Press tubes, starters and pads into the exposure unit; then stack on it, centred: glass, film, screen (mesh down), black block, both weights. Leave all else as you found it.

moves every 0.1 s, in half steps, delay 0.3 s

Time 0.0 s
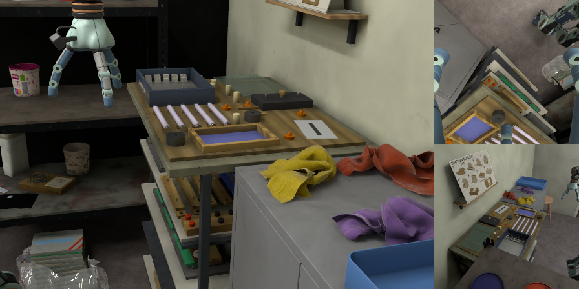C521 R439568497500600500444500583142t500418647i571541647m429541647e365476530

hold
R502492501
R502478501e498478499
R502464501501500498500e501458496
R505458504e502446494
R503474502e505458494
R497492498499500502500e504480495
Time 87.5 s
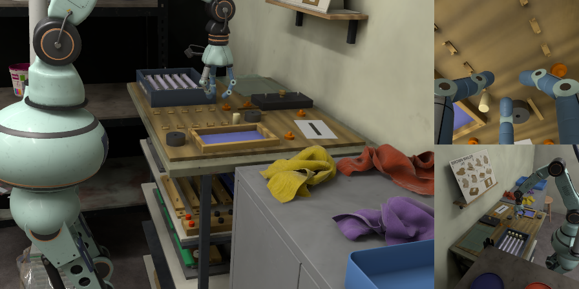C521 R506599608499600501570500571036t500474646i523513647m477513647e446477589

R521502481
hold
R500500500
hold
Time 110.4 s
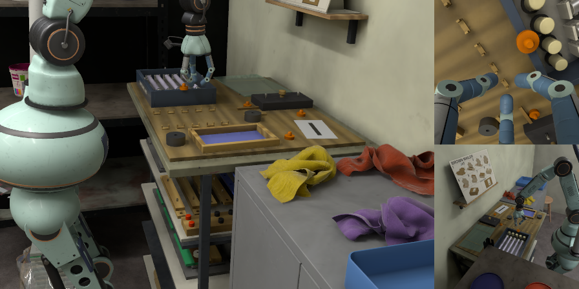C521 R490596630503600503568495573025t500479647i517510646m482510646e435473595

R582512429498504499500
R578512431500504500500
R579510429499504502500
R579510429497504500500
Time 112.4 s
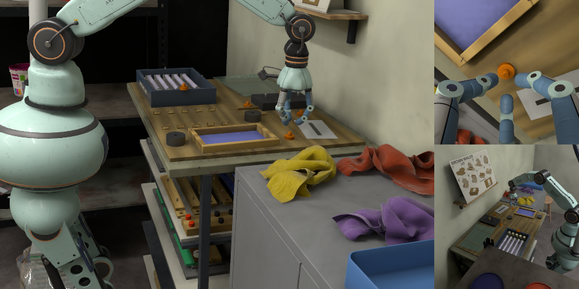C521 R556605572500600500576500565025t500480647i518510646m483510647e477506574

R500522500
hold
hold
Rt500506500i496498500m504497500
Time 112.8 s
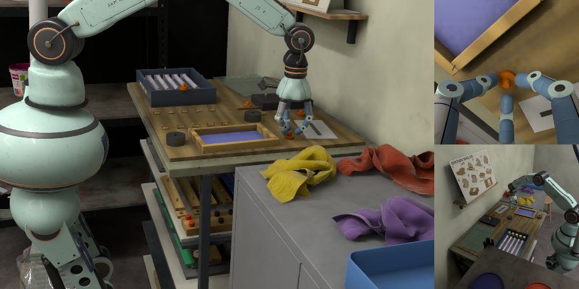C521 R556613571500600499576501565025t500480647i518510646m483510647e479510574

hold
Rt500506500i496497500m504497500
Rt500506500i496497500m505497500
Rt500506500i496497500m505498500
Rt500506500i499500500m501500500
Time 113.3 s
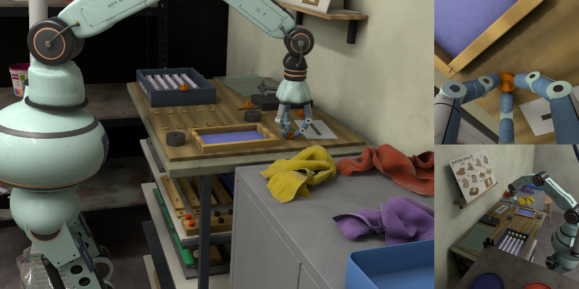C521 R556614571500600499576501565018t500484647i515509647m485509647e480510574

Rt500503498i496498498m505498498
Rt500508495i490494494m511494494
Rt500512492i484490490m517490490
Rt500513492i482490489m518489488
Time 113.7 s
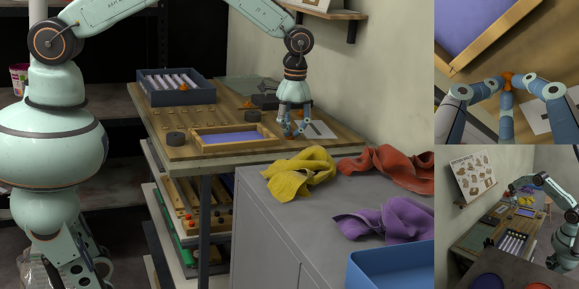C521 R556613571500600499576501565012t500489648i514508648m487508648e479510574

R499500502
R496484505
R492468514
R476468542500498500500
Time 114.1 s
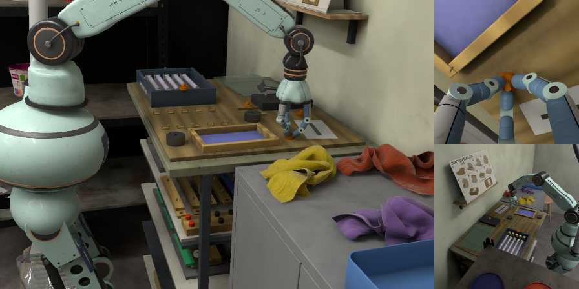C521 R556613571500600499576500565012t500489647i514508647m487508648e479510574

R460478572
R451484588500498500500
R451486591500496500500
R450486592
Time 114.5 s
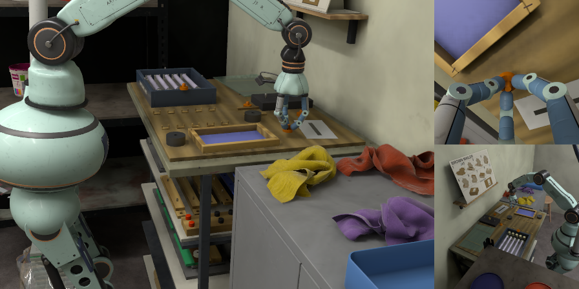C521 R554608576500600499575500566012t500489646i514508647m487508648e477505576

R451486591502498501500
R450486592502498501500
R450486592502496501500
R449486589
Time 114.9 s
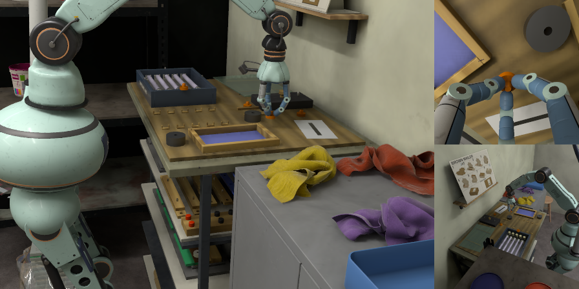C521 R543605595501600499574500567012t500489646i514508647m487508648e469497585

R448488591
R451486591500498500500
R452486589500496500500
R451486591502496501500
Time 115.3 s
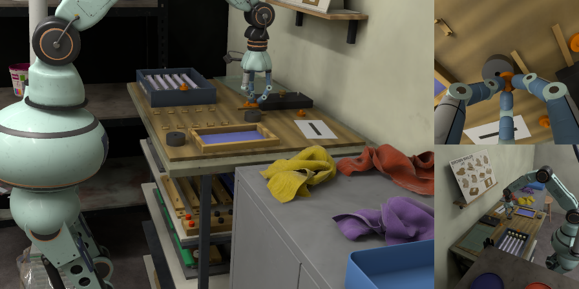C521 R532602615500600499573500569012t500489646i514508647m487508648e463491594

R449488589
R449488589500498503500
R450486592502496501500
R450486592500496500500
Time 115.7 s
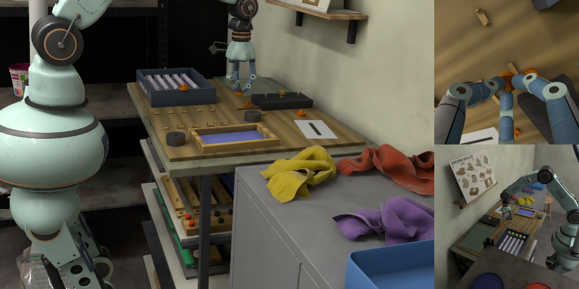C521 R521599635501600499571500570012t500489646i514508647m487508648e456488602

R451486591
R451488591502498501500
R450488592502496501500
R449486589
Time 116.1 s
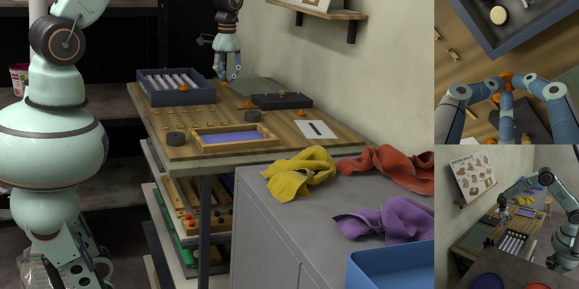C521 R510596655500600499570501572012t500489646i514508647m487508648e451488611

R455486586
R464492566502498501500
R475496544
R488496523
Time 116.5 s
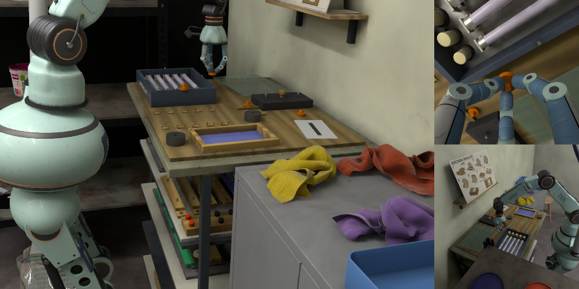C521 R499593675500600499568501573012t500489646i514508647m487508648e446490619

hold
hold
hold
hold
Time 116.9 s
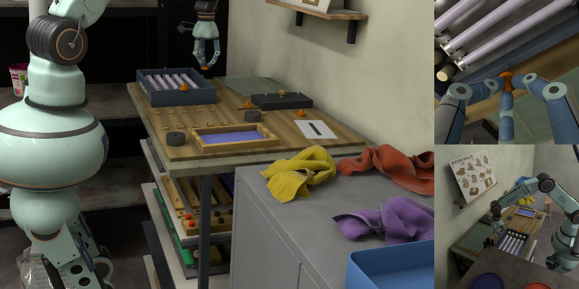C521 R493592685500600499568501574012t500489646i514508647m487508648e444492624

R491506498505498494500
R484514495507498490500
R485520497506500492500
R494528498
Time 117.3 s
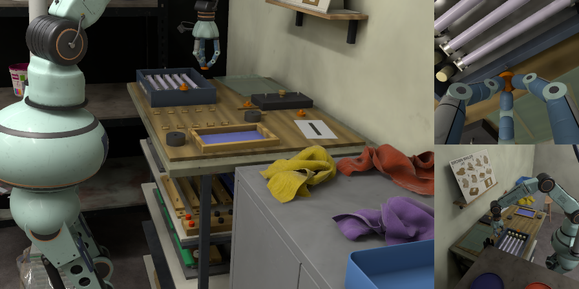C521 R493592685500600500567501574012t500489646i514508647m487508648e444492624

R500528500
R500520500
R498512499
hold
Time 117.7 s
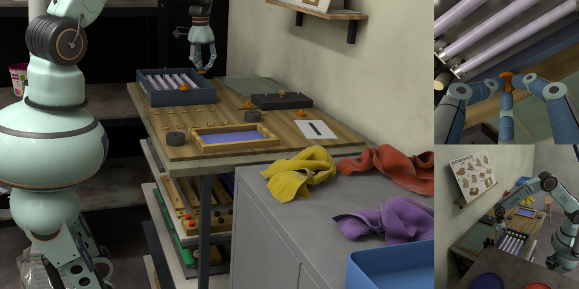C521 R491596685505600503567494574012t500489646i513508647m487508648e442490623

hold
R501508498t500516491i478487485m523487485
R501518498t500524484i468481474m533482473
R498526499t500529480i463478467m537479466
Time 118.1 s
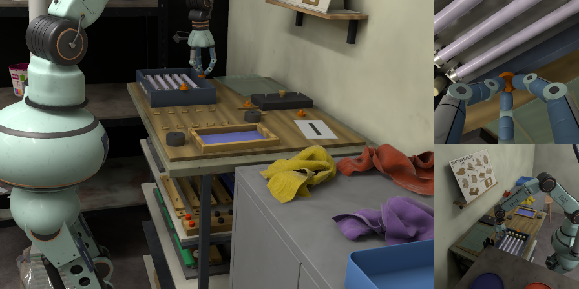C521 R491599685505600503567494574012t500490646i513509647m486507648e443491624

R498532499t500529479i463478466
R500534500m538478465
hold
hold
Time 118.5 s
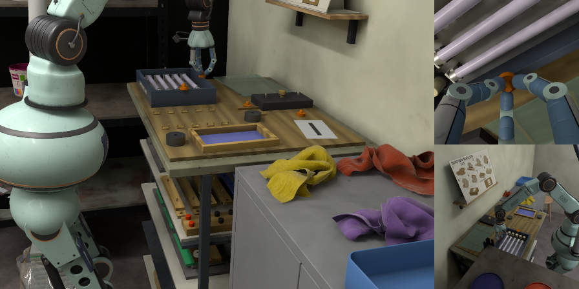C521 R491599685506600504567493574012t500490646i514509647m487508647e443491624

R501522498t500526482i466479470m535480469
R501510498t500512492i479487485m521487485
R501498498t500496499i497498496m503498496
R504486495t500489501i505502499m495503499
R520474483500504500500t500488501m494503499
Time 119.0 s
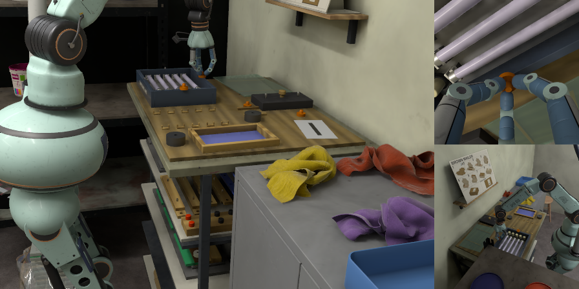C521 R491600685506600505567493574012t500490646i514509647m487508647e443491624

R541470468501508498500t500491502
R561490453501512498500t500497501m497502501
R579504444500516497500
R584510440501516496500t500501500
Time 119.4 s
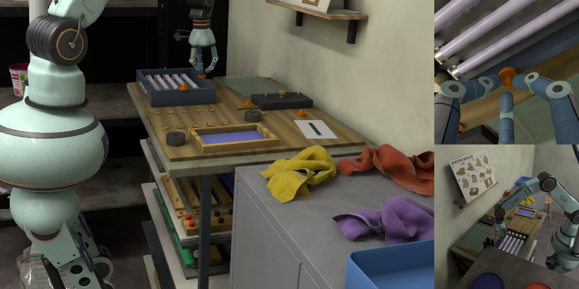C521 R493597684505600504568494573021t500481646i516509646m485509646e443490623

R583512437502516497500
R582512439502516497500
R582512439501516496500
R582512439501516496500
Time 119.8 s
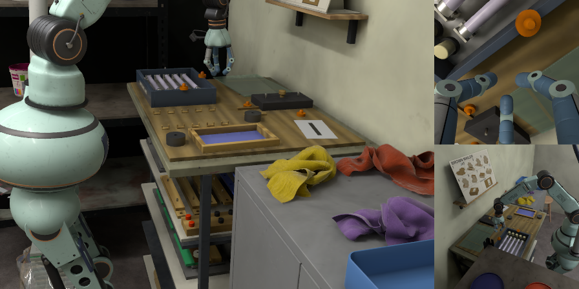C521 R508596672507600504575492566027t500478647i518511646m481511647e449491617

R582512439502516497500
R582512439502516497500
R583512437501516496500
R583512437501516496500
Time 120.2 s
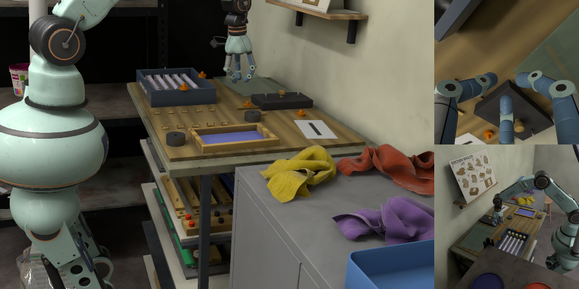C521 R526599659510599504582489556027t500479647i518511646m481511647e458495612

R582510439502516497500
R582510439502516497500
R584512440502516497500
R581512440502516497500
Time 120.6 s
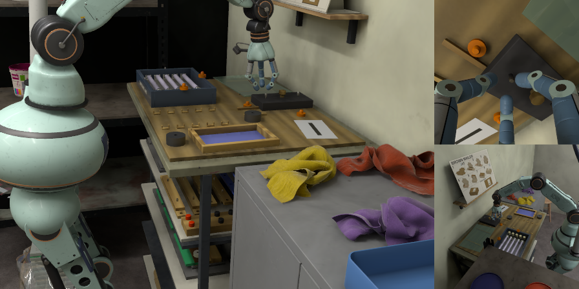C521 R545601645512599504588487546027t500479647i518511646m481511647e467502607

R577512442504514495500
R559508457502512497500
R542506469500508497500
R521502485500504497500
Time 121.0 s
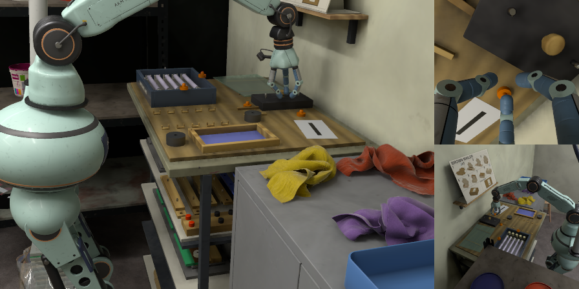C521 R563603632514599505593485534027t500479647i518511646m481511647e476513601

hold
hold
hold
R500520500
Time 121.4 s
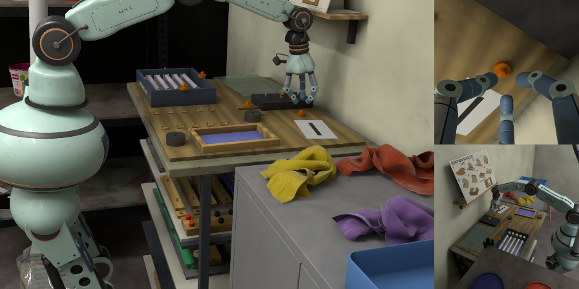C521 R572605625516599505594483528027t500479647i518511646m481511647e481521598

R500538500
R501544498
R501536498
R498524499
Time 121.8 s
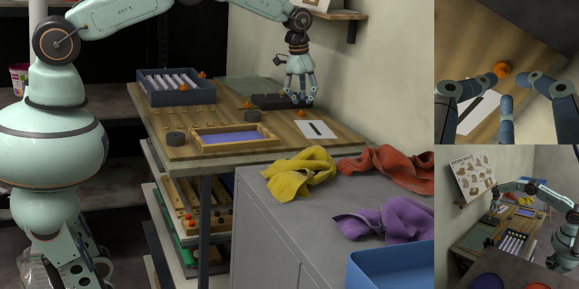C521 R572606625517598505594483528027t500479647i518511646m481511647e482521598

hold
hold
hold
Rt500505500i496498500m504497500
